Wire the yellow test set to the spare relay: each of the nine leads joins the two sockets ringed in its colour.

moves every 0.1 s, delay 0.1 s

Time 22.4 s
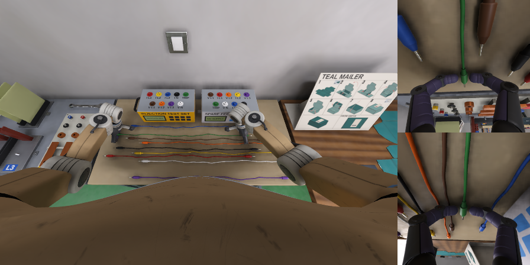C564 R561670331539592500500500600018t500483629i500517630e570600274 L382670333461592501498500400017t500517629i500483630e402599267 E500563

R499500498t500503501i500496501 L503501498t500497501i500504501
R499500498i500496501 L503500498i500504501
Rt500503501i500496501 Lt500501501i500504501
Rt500499500i500499500 Lt500496497i500510495
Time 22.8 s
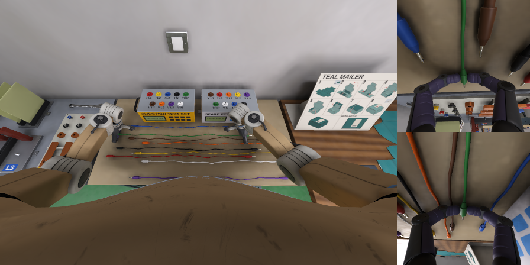C564 R560670331539592500500500600011t500486630i500513630e570600273 L383670333461592501498500400010t500513630i500487630e403599266 E500563

Rt500507496i500488493 Lt500488491i500520485
Rt500515490i500477483 Lt500482487i500527478
Rt500520486i500471476
Ri500472478 Lt500481488i500527479
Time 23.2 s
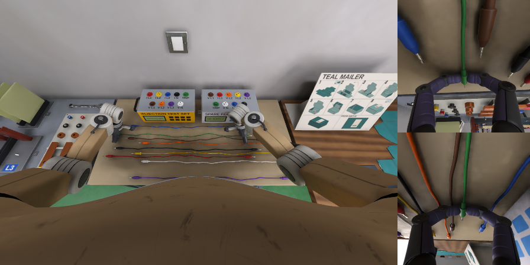C564 R560670330539592500500500600007t500487629i500510629e570600273 L383670333461592501498500400007t500513628i500489629e403599266 E500563

Rt500519487 Li500528479
R500499499 L501499498
R500498499 L501498498
R499496499501501501500 L503495499501499500500
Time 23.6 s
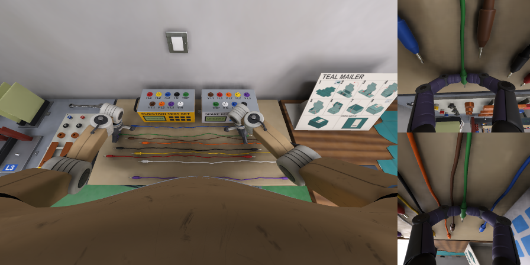C564 R560670331539592500500500600006t500488629i500511629e570600273 L383670333461592501498500400007t500512629i500489629e403599266 E500563

R497491498504503502500t500519487i500471477 L506488499504496499500
R494485497508506505500t500516490i500475482 L513479500509492497500t500485490i500524483
R488479495513510509500t500512493i500479487 L524469502515486495500t500489492i500519487
R482475495518512512500t500509495i500483491 L535461506520483493500t500491495i500515491
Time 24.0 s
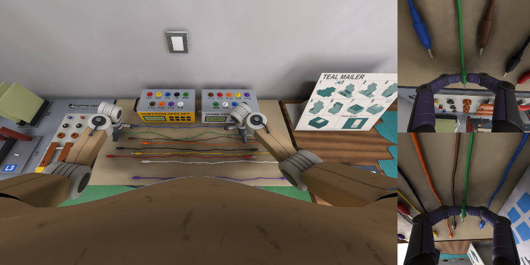C564 R558666330534594505506492600006t500488629i500511630e572601270 L387665333464593506506509401006t500512629i500489630e403601262 E500563

R480474496520513514500t500511493i500481488 L542459509523482491500t500490493i500518488
R478474498520513515500t500514491i500478485 L547460512524484490500t500488492i500520486
R477473502520512516500t500516489i500475482 L551463515524486489500t500485490i500523483
R475472505521511518500t500518488i500473479 L553463518525487487500t500484488i500526480
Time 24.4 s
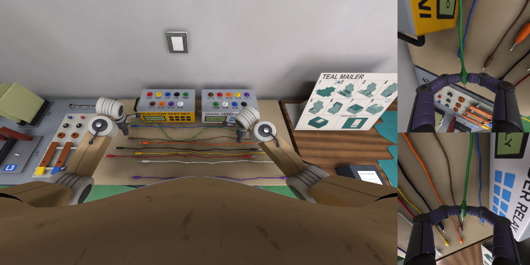C564 R549656330518595526528469591006t500488629i500511630e576605260 L404649338472592528532536412006t500512629i500489630e404604256 E500563

R475471507521510519500t500519486i500471476 L555465521525489485500t500482486i500528477
R476471510520509520500 L556467523524491484500
R476470514519508521500i500470476 L557469525523493482500t500480486i500529476
R477471517518507521500e510497498 L555472527522495481500
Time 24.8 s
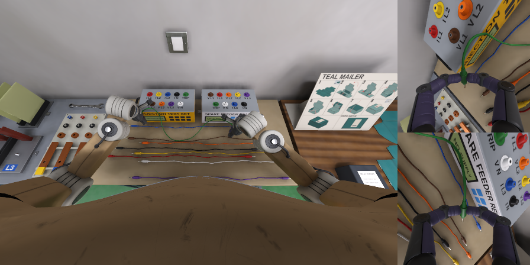C564 R538644335499586551550456575006t500488629i500511630e583605255 L427635348484582555553554435006t500512629i500489630e403603258 E500563

R478470521517507522500e504499498 L556475529521497479500
R479470524515506523500e495503495 L556478530519498478500e537509501
R479470527514506525500e486506492 L556481533517499475500e548510497
R481471530514506526500e482506494 L554484535516500473500e550507497
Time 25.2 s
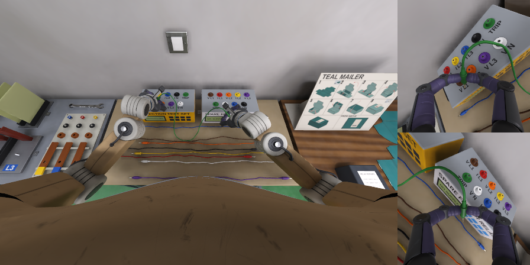C564 R528632345480569570570460559006t500488629i500511630e585605254 L450625361503566575572550453006t500512630i500489630e412604262 E500563

R483475533512506526500e481504500 L550489535513501472500
R485480534510505525500e482502506 L545495533510502471500
R486487534507505525500e482500509 L541501532507502470500
R489495530506505524500e483500510 L534506528505502471500
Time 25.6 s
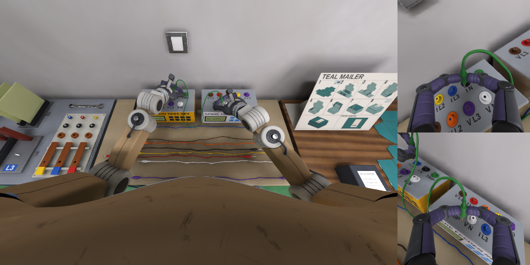C564 R521622359466547581586481548006t500488629i500511630e577607254 L470621376526547584588526459006t500512630i500489630e430605263 E500563

R492504521504504519500 L523509519503502477500
R496510512502503512500 L512509510501502484500
R498509505i500471476 L505506503i500530476
R499505501t500516489i500475481 L501503500500501497500t500484488i500526481
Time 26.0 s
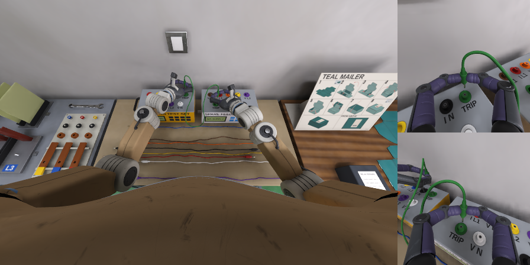C564 R518624367460535585591500542006t500488629i500511630e572607256 L479624384539535585591501458006t500512630i500489630e437601268 E500563

R499501500500500500500t500512492i500479486 Lt500487492i500522486
Rt500509495i500484491 Lt500490494i500517490
R500499499
Lt500490494i500516490
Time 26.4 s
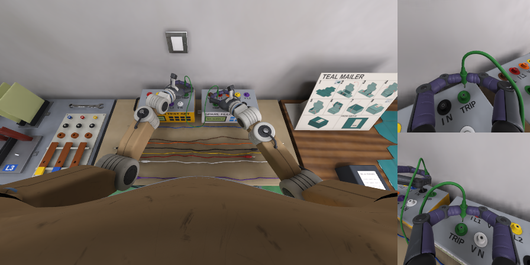C564 R518625368460534585591500542006t500488630i500511631e571607256 L479625384540534585590500457006t500512630i500489631e437601269 E500563

hold
L500499498
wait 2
R499498499 L499499498
hold
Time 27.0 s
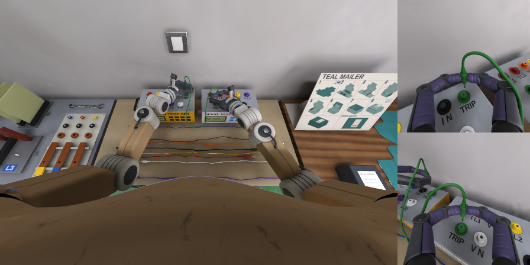C564 R518625367460535585591500542006t500488630i500511631e571607256 L479625384540534585590500457006t500512630i500489631e437601268 E500563

hold
hold
R499505497 L496504497
R499511495 L494509495
R499513496 L495511495
